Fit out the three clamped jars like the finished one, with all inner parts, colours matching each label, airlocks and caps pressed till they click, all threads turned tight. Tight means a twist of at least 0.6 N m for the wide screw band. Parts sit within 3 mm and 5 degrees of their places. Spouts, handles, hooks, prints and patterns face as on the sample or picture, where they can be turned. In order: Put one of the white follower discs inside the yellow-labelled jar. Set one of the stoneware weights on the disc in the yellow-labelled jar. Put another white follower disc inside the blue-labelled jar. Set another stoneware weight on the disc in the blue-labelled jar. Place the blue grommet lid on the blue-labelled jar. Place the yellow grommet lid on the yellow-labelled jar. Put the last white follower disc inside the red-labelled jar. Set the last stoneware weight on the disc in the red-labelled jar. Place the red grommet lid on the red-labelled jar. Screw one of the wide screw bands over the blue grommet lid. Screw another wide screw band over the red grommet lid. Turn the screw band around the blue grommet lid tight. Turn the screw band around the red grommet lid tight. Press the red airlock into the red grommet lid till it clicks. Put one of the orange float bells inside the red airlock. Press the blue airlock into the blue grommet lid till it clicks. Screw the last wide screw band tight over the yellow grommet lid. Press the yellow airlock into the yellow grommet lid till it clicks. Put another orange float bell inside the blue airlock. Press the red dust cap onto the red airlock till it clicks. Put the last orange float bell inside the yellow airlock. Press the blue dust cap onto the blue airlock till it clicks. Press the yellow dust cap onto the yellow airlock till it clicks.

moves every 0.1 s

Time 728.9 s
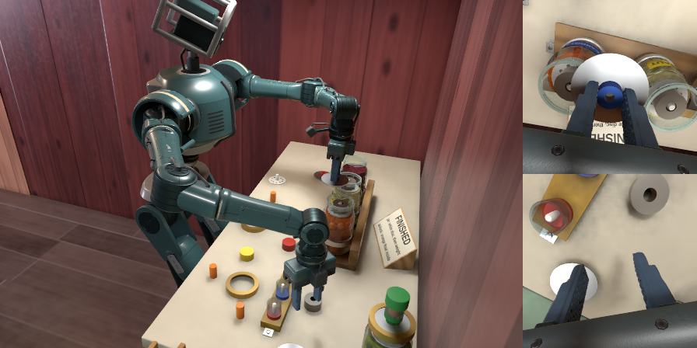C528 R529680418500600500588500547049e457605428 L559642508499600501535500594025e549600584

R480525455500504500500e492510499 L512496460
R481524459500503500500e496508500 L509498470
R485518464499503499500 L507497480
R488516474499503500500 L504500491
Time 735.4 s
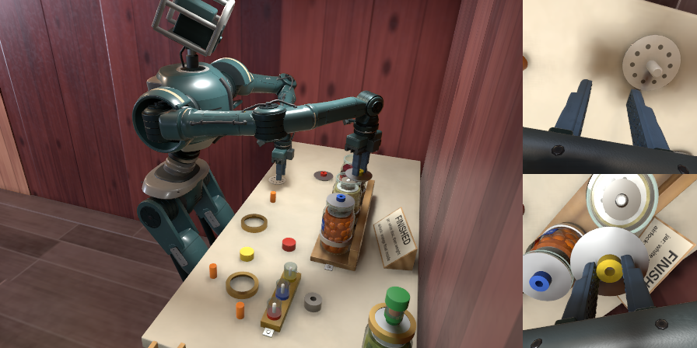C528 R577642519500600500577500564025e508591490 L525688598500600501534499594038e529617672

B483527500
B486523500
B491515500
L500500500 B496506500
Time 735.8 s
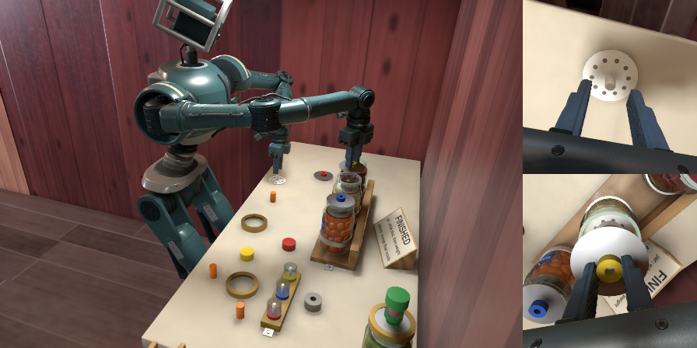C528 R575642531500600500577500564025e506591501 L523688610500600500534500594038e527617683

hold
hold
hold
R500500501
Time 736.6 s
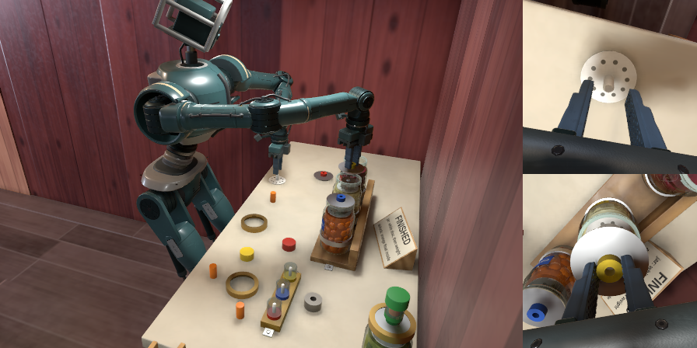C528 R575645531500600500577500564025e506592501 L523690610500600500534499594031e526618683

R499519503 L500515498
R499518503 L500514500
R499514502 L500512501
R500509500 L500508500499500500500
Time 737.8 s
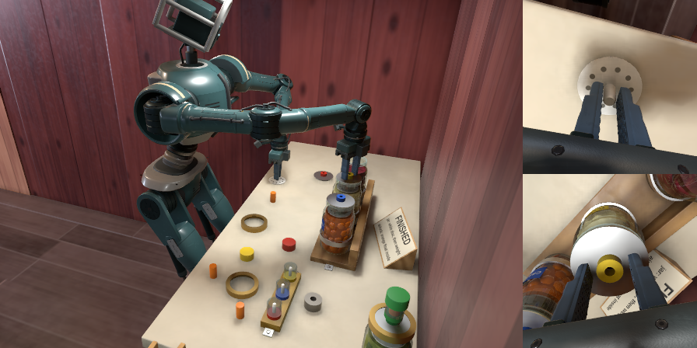C528 R575653532500600500577500564044e506597501 L523696609500600500533500594012e526621682

R500499500
R500493500
R499486499 L500499500
R497484493 L500492500
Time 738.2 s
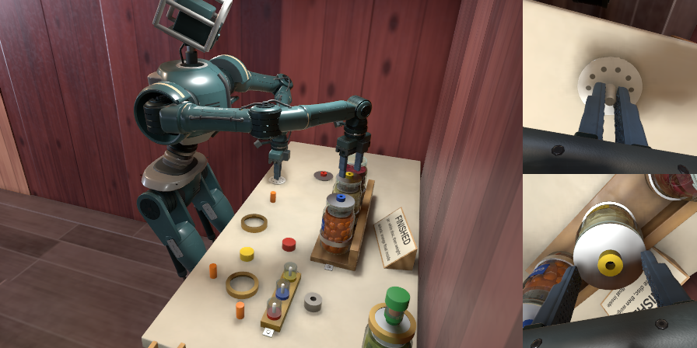C528 R574649531500600500577500564064e506595501 L523695609500600500533500594011e526621682

R493487484 L502484499500501500500
R488491472 L509476494
R484495462 L517472488
R481498455 L526468482
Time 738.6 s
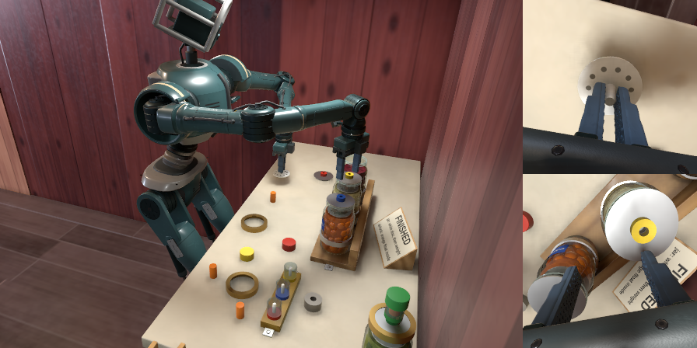C528 R569646518501600500577500564064e501593490 L528685606500600500534500594011e528618681

R480499452 L532465478
R479500451 L536464477e519486477
R479500451 L537465476
R479501451 L537465476
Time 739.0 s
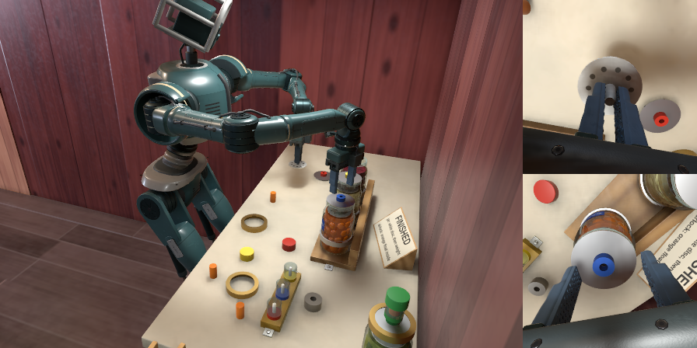C528 R561646497500600500577499564064e491593474 L543669596500600500534501594011e536612673

R479501450 L536465475
R479505451 L536465475501500499500
R480510453 L537465476
R481520456 L538466475
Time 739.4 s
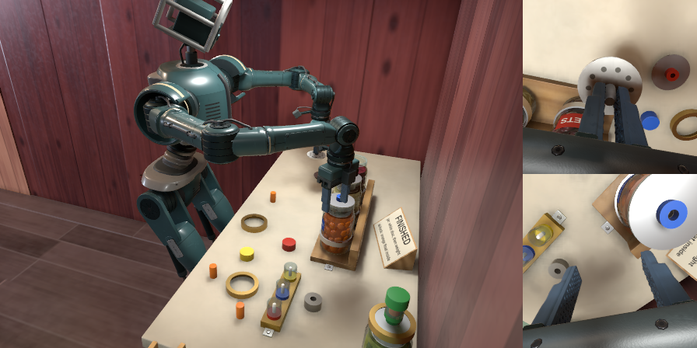C528 R552649476500600501577499564064e480594463 L559654586500600500534500594011e543607661

R482528459 L540469474
R484535463 L542477472e511487463
R486539466 L544485471e509488461
R487540467 L542492472e506491462
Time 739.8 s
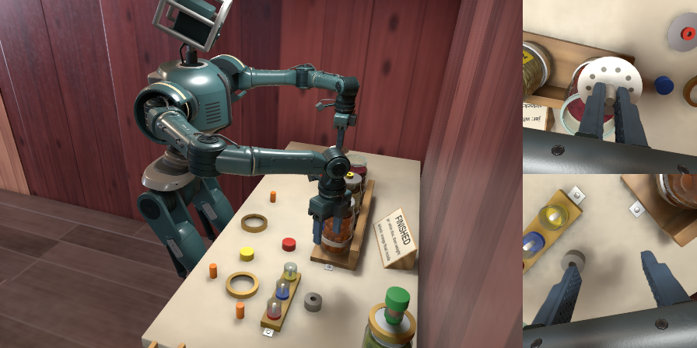C528 R546664461500600501577500564064e472601457 L576645575499600500534500594011e548602645

R487540468 L538497475e504494463
R486541468 L530499481
R486540468 L521500487
R488536471 L511501494
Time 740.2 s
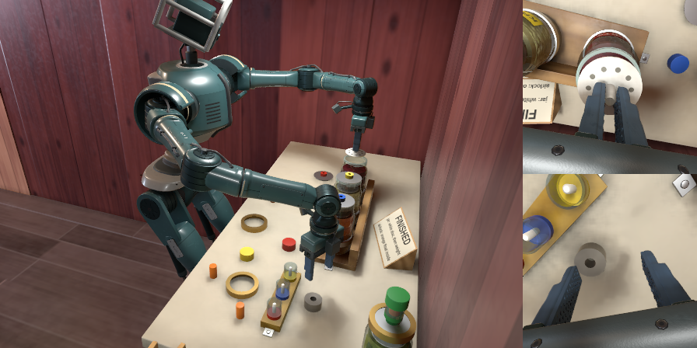C528 R540681447500600501577500564064e468608455 L587644567499600500534500594011e549600632

R490531475
R493524482
R495516488 L500500501500500499500
R498508494
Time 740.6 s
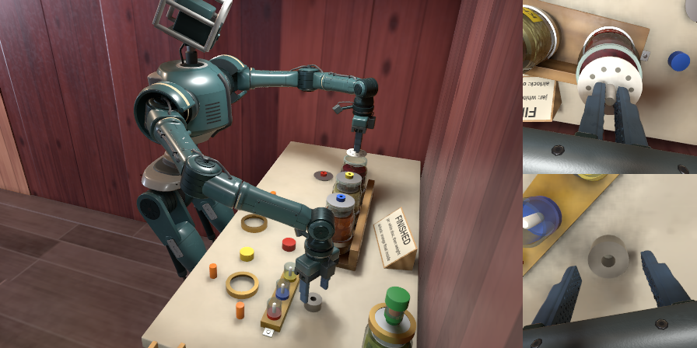C528 R537691440500600501577500564064e467613456 L588644567500600500534500594011e549600631

L500500500
R500500501
hold
hold
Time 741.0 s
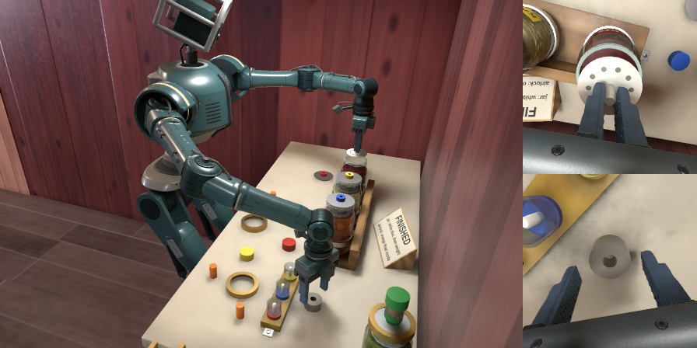C528 R537691440500600500577500564064e467613456 L588644567500600500534500594011e549600631

R500505500 L500508499499500500500
R500509500 L499516499
R500512500 L499518500
R500511500 L500515500
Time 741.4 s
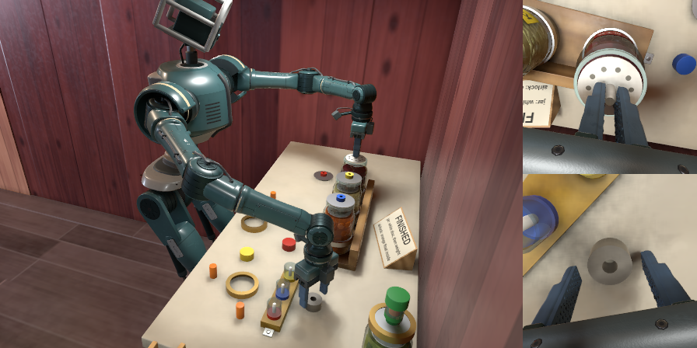C528 R537695440500600500577500564064e468615456 L588650567500600500534500594011e549602632

R500509500 L500514500
R500507500 L500515500
L500515501
R500501500499500500500 L500513500
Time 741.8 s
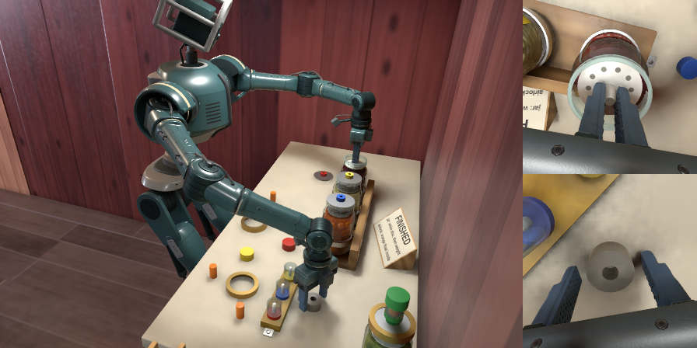C528 R537697440500600500577500564064e469617457 L588656567500600499534501594011e549606632

L500510500
R500500500 L500508500
L500504500
hold
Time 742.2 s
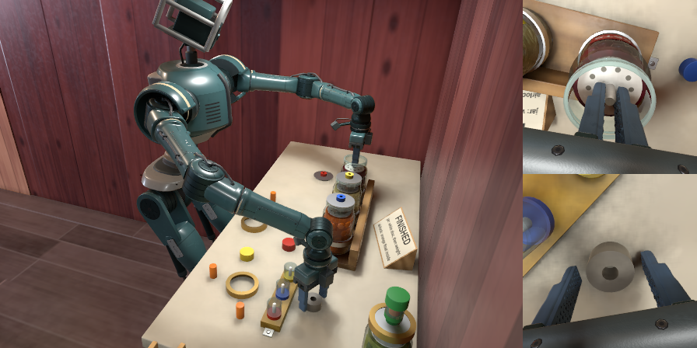C528 R537697440500600500577500564064e469616457 L588659567500600499534500594011e549607632

hold
R500500500500500500478 L500501500500499500531
hold
L500501500500499500500
L500498500
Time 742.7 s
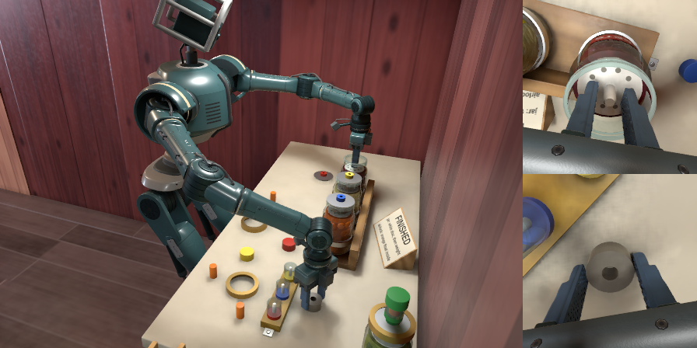C528 R537697440500600500577500564046e469616457 L588659567500600500533500594030e549607632

L500492500
R500498500 L500484500500501500500
R500492500 L499479502
R501483501 L496478506e500488509
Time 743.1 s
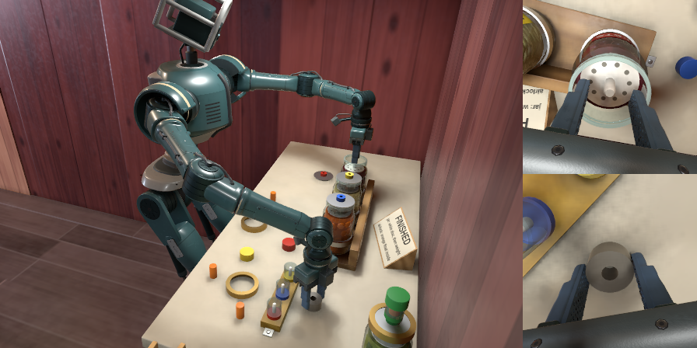C528 R537696440500600500577500564046e468616457 L588653567500600500534500594042e549605632

R502473506e496483495 L489484516e501491522
R503466513500499500500 L481493526e498497533
R505460524 L475502536500500501500
R507459533501499500500 L471509541
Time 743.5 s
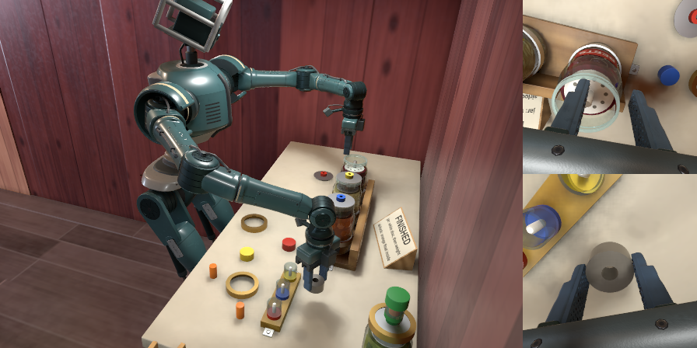C528 R538683445500600499577500564046e466608454 L580650577500600500534500594042e548603645

R509459538501498500500 L470520541
R509461539 L472529538
R509461540500499501500 L474535536
R509461540500499501500 L475536535
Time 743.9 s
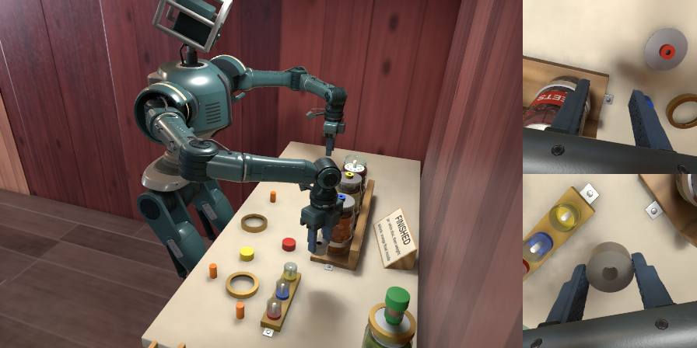C528 R542665462500600500575500566046e468601455 L568661594500600500534500594042e541609664

R509461539500498500500 L475536534
R509463540 L475536534
R509466542500499500500 L475536533e478504531
R511471546 L476535533e478501528
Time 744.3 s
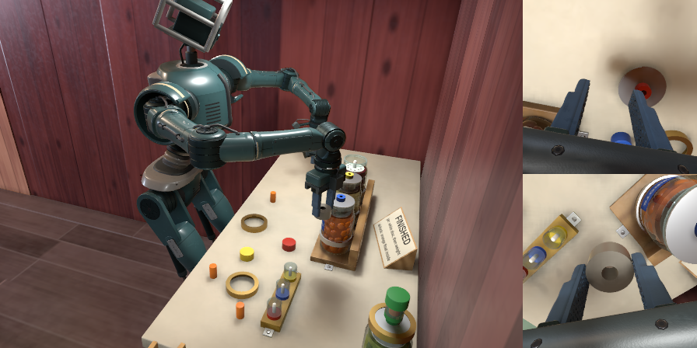C528 R545650479500600499574500567046e473595458 L558676608500600500534500594042e532612679

R512479550501498500500 L478533531
R512487552 L481529528
R512494554500499500500e526493522 L485522521
R513499554500499500500e527494525 L490515514
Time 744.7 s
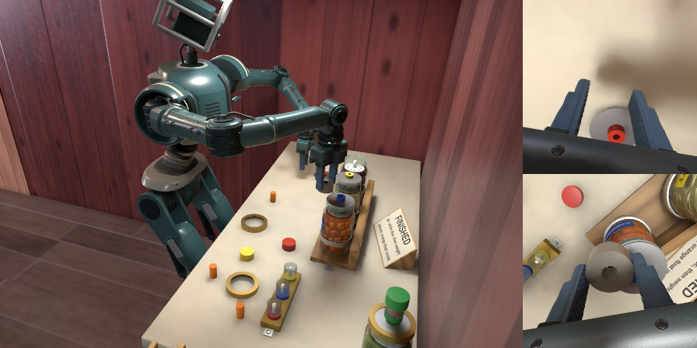C528 R550643501500600500573500569046e484591466 L549689619500600500534500594042e523613687

R513502554500498500500 L495508507
R513502554
R513503555501499500500
R513503555501499500500
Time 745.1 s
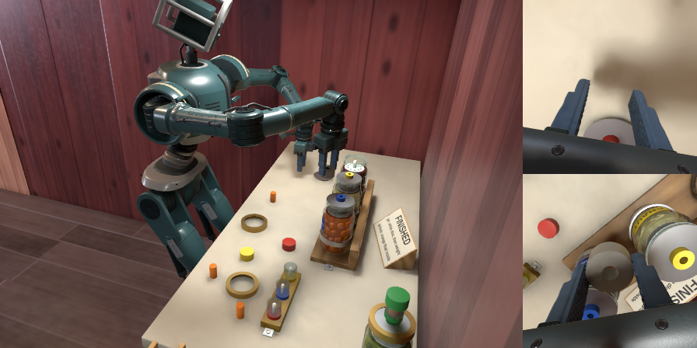C528 R555644525500600500571500570046e495591480 L548691621500600500534500594042e522613688

R512503554500498500500
R512503554
R513503555
R513504554501499500500
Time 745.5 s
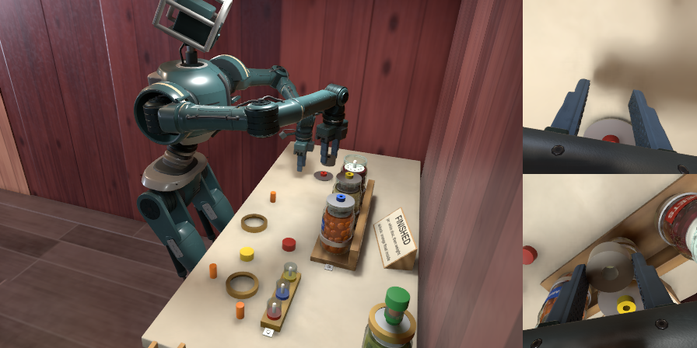C528 R560646548499600499570501571046e505591498 L548691621500600500534500594042e522613688

R511504550501498500500
R510503543500498499500
R508502533
R505502522
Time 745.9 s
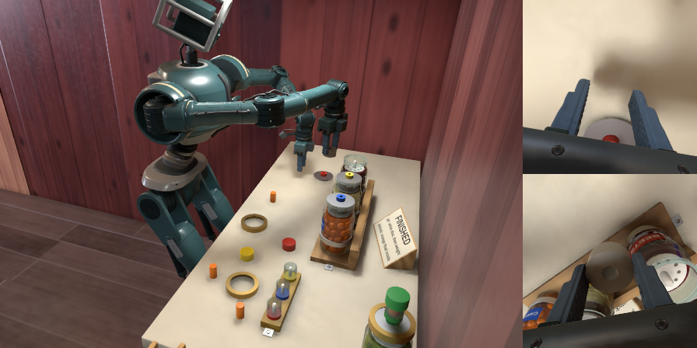C528 R564647567500600500569500573046e509593516 L548691621500600500534500594042e522613688

R503501511
R501500503
hold
hold
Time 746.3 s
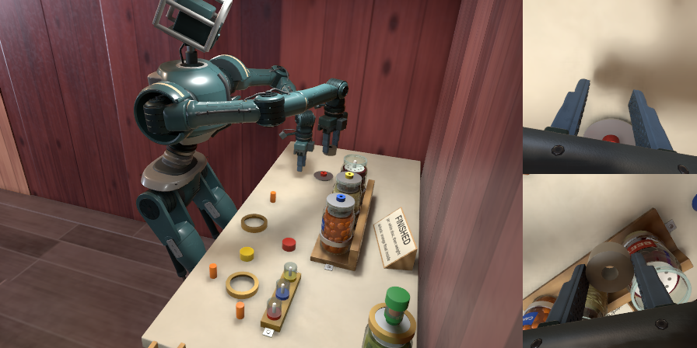C528 R565647570500600500569500573046e509593519 L548691621500600500534500594042e522613688

L500500501
hold
B504501500
B516504500
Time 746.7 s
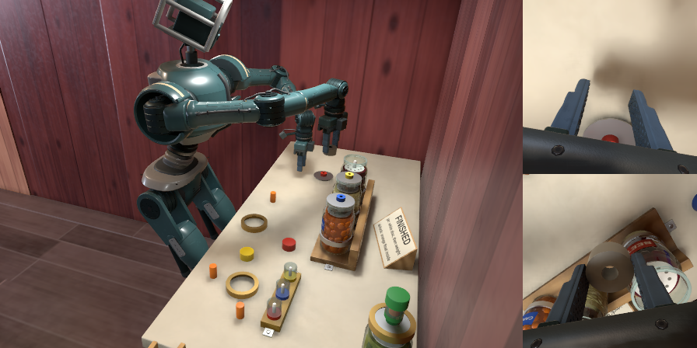C528 R565647570500600500569500573046e509593519 L548690621500600500534500594042e522613688

B532508500
B544510500
B546511500
B539510500
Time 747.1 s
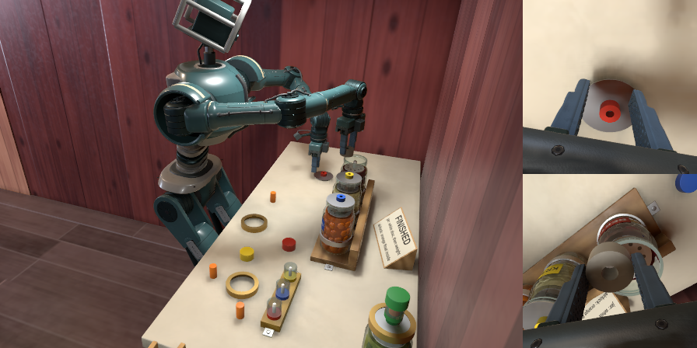C528 R582647567500600500569500573046e526593517 L565691619500600500534500594042e539613686

B525506500
hold
hold
hold
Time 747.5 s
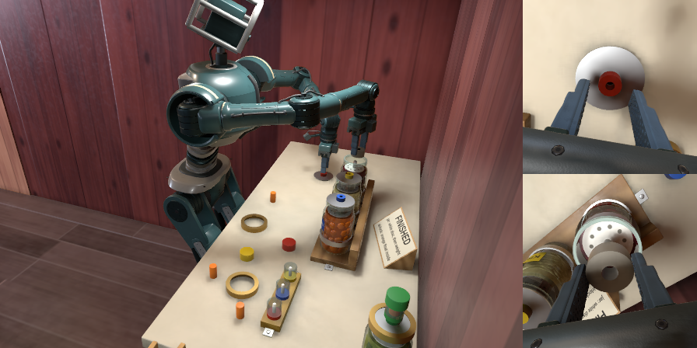C528 R588647567500600500569500573046e532593516 L572691618500600500534500594042e546613686

hold
hold
hold
hold
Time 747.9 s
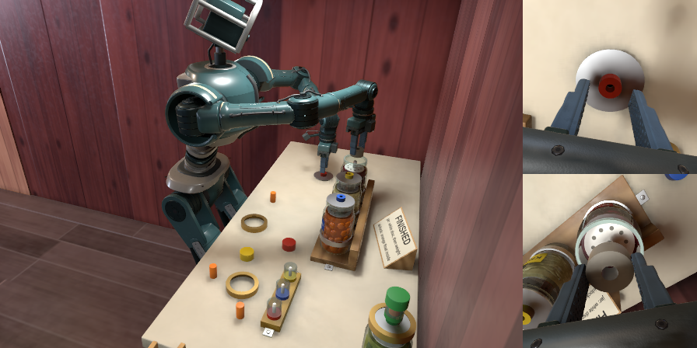C528 R588647567500600500569500573046e532593516 L571691619500600500534500594042e545613686

hold
R500508501 L501509500
R500516501 L502516500
R500519501 L502515500
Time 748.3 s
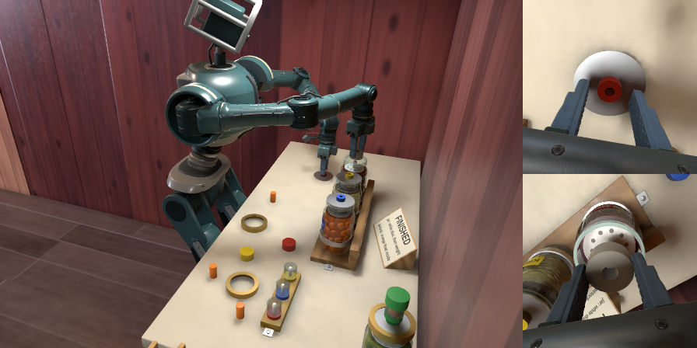C528 R588651567500600500569500573046e532595516 L572694619500600500534500594042e546614685

R500517500 L501509500
R499516500 L500504500
R500515500
R500511500 L500500500
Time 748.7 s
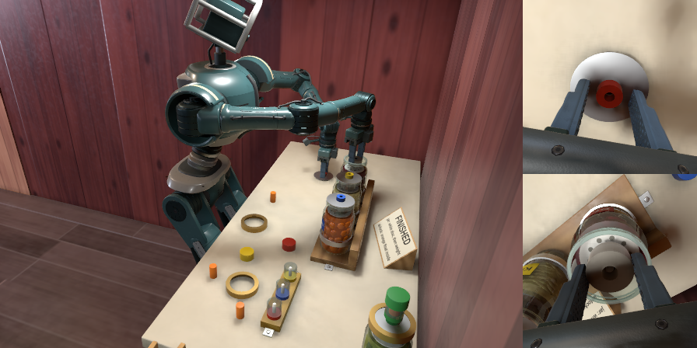C528 R588658567500600500569500573046e532599516 L572696619500600500534500594042e546615684

R500507500
R500503500
hold
R500500500
hold
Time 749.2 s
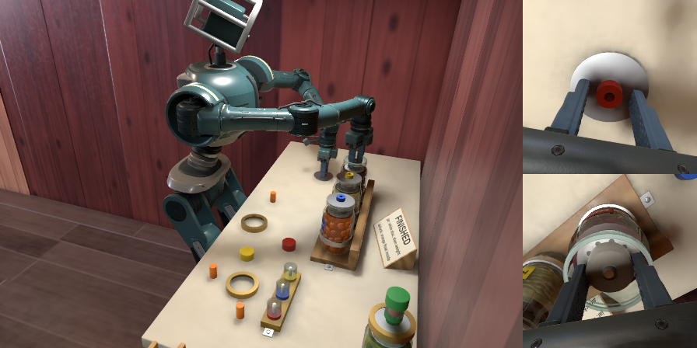C528 R588660567500600500569500573046e532600516 L572696619500600500534500594042e546615684

R500500500500500501510 L500500500500500500480
R500500500500500501503 L500500500500499500500
R500500500500500500500
hold
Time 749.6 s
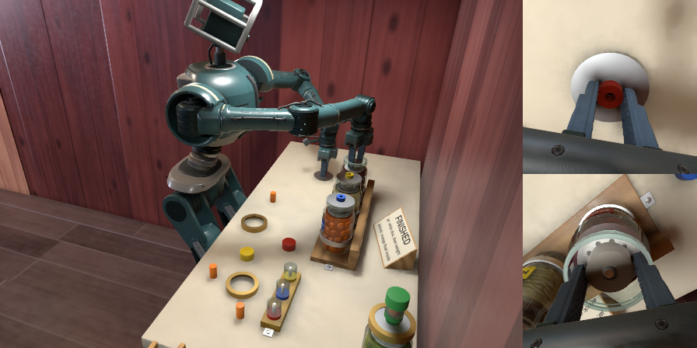C528 R588660567500600500569500573049e532600517 L572696619500600500533500594025e546615684

R500499500
R500492500
R499484500 L500499500
R498479498 L500492500
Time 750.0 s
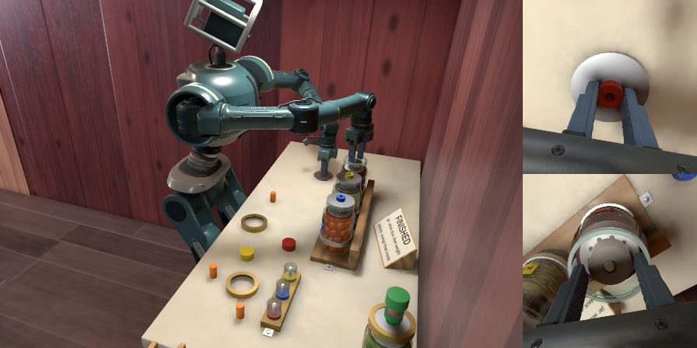C528 R588655567500600500569500573049e532598516 L572696619500600500533500594025e546615684

R495479494 L501484498500501500500
R486484484 L503474493
R477490475 L504465486
R470494466 L507458478
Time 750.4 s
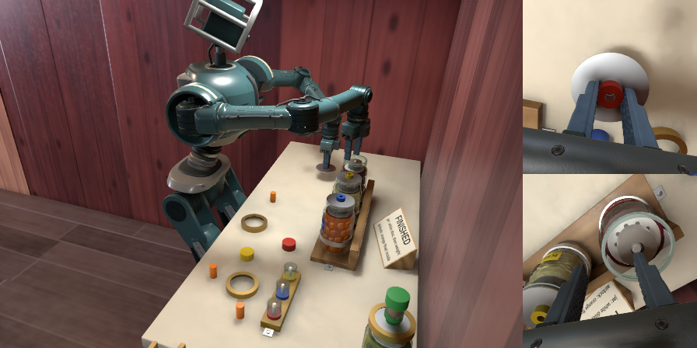C528 R581649559500600500569500573049e531594506 L573684615500600500534500594025e547613684

R465496461 L508456474
R462498459 L509455472
R461500458 L510455472e520488479
R462501458 L510455472
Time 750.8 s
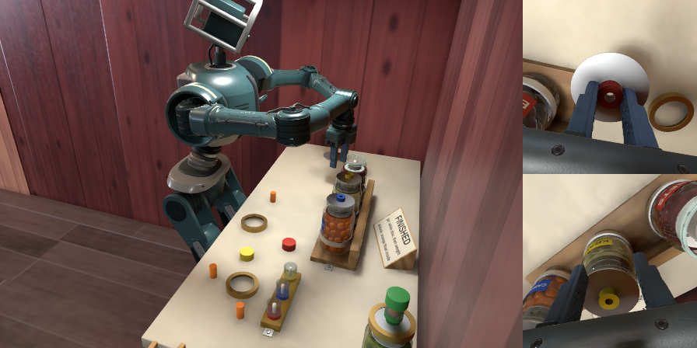C528 R565648541500600500569500573049e522592483 L577664603500600500534500594025e555609677

R462502458 L510456471
R462505458 L511459468
R462510458 L512463464
R463516459 L514471458
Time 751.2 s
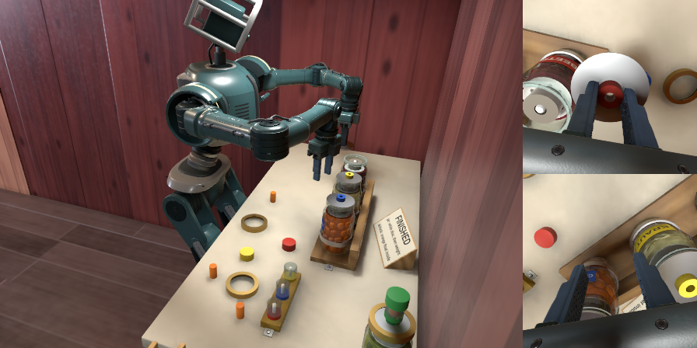C528 R550651523500600500569500573049e508593464 L582647589500600500534500594025e564604664

R464521460 L515480454
R465523461e455510470 L515487455
R465524462e454508475 L514491460
R466524463 L510495470
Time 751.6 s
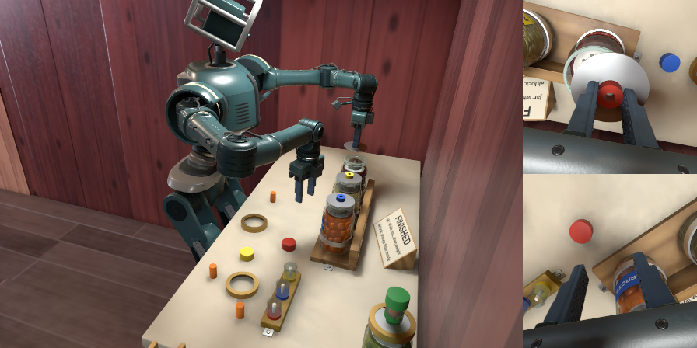C528 R535661507500600500569500573049e489597451 L588642571499600500534500594025e571601645

R466525463 L507497480
R466524462 L504498490
R465524462
R466524462
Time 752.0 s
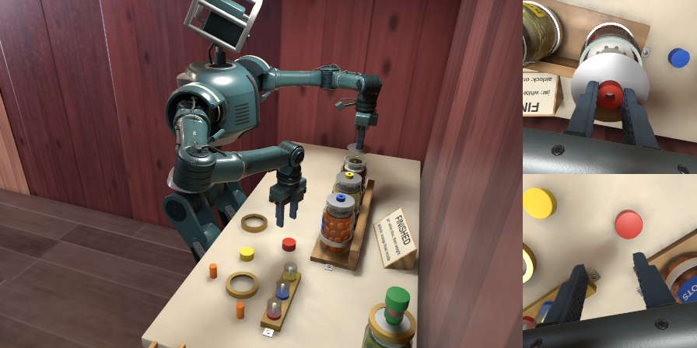C528 R520671490500600500568500573049e466602444 L590641567499600500534500594025e572601639

R466524462
R466524462
R466524462
R466524462
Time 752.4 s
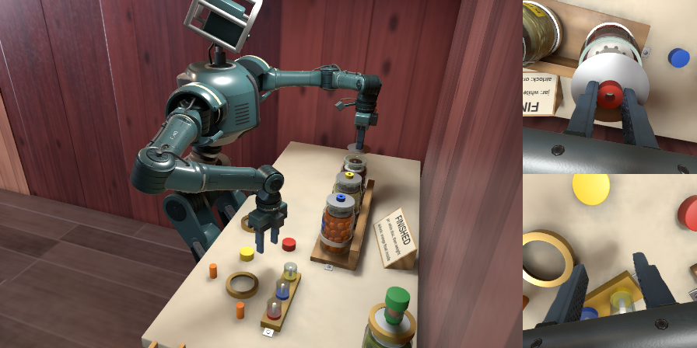C528 R506682474499600501568500573049e443603444 L590641567500600500534500594025e572601639

R466523463
R468522465
R472520469
R480515477499500499500
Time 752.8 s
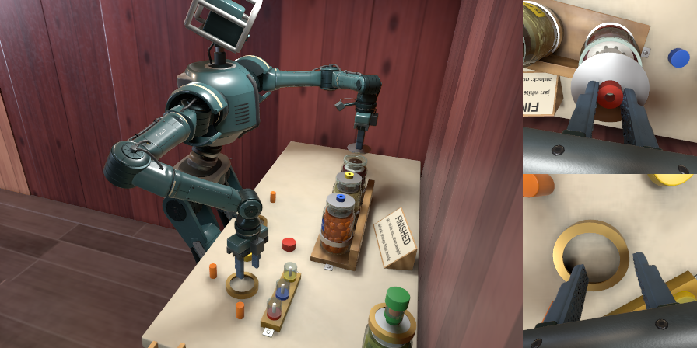C528 R493691459499600501568500573049e429602448 L590641567500600500534501594025e572601639

R487510485
R494505493
R498502498
hold
hold
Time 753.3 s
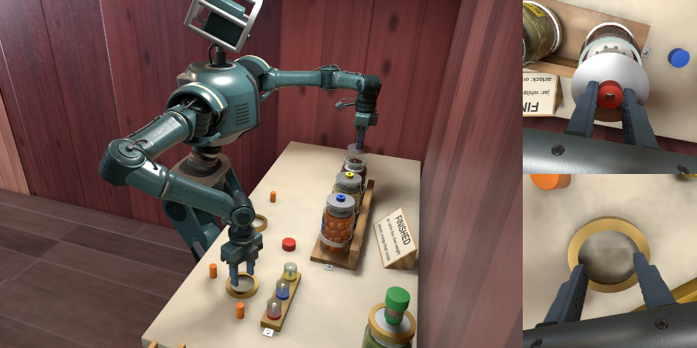C528 R491693456500600500568500573049e426601449 L590641567500600500534500594025e572601639

R500500500500500500540 L498507500
R500500500500500500540 L497514500e500504501
R500500500500500500540 L496518501e500504502
R501499500500500500540 L496517501
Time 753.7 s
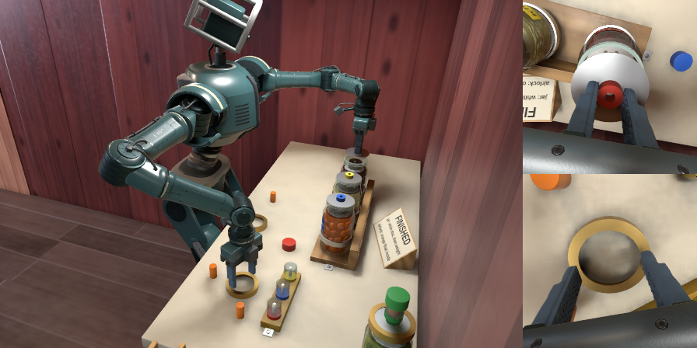C528 R491693456500600500568500573068e425602449 L589646567500600500534500594025e572602640

R501499500500500500540 L497513501
L499509500
L500506500
L500506500
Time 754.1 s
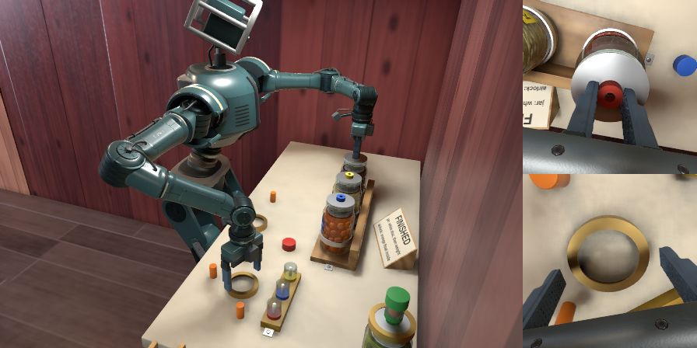C528 R491693456500600500568500573104e425602449 L588651567500600500534500594025e571604640

hold
R499501500
R499505500
R499510500
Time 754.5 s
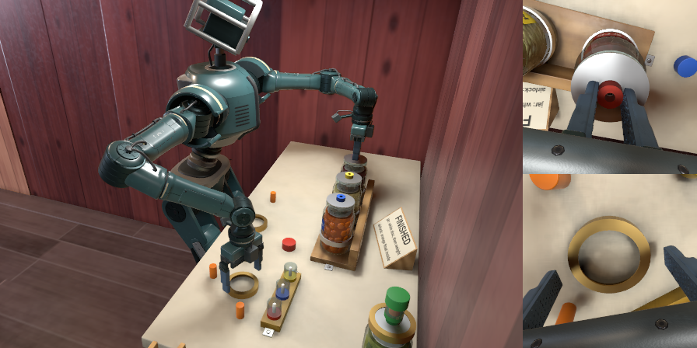C528 R491694456500600500568500573108e425602449 L588652567500600500534500594025e571605640

R500512500
R500512500
R500510500
R500507500 L500500500
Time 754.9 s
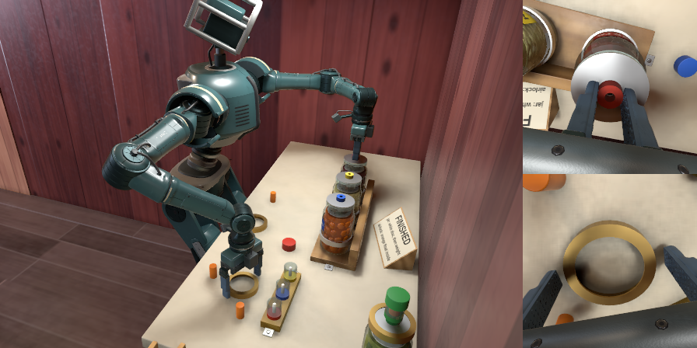C528 R491698456500600500568500573108e428603448 L588652567500600500534500594025e571605640

hold
R500501500
hold
hold
R500500500501500500472 L500500500500499500540
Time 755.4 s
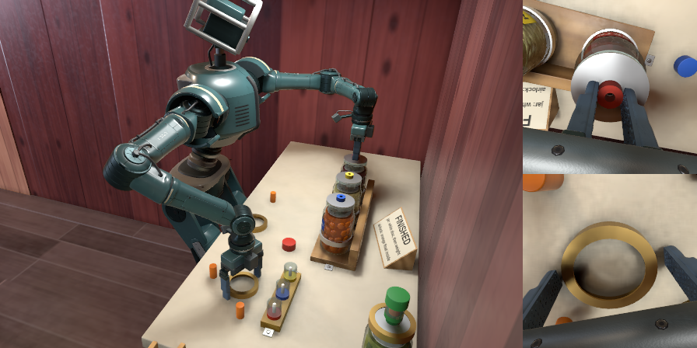C528 R491699456500600500568500573108e428603448 L588652567500600500534500594025e571605640

L500500500500499500540
L500500500500499500540
L500499500500500500540
L500493500500500500540
